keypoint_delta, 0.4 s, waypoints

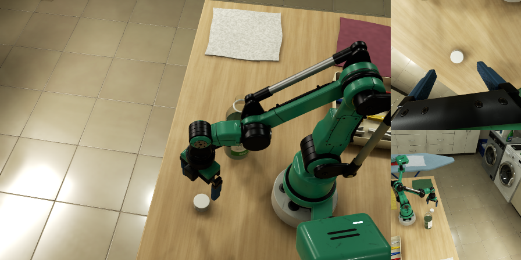R -6 832 464, -1 100 0, 71 1 -70, 76. Camera 1756, -2 81 59, 100 2 0

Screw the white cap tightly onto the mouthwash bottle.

R500545497492501487514499512
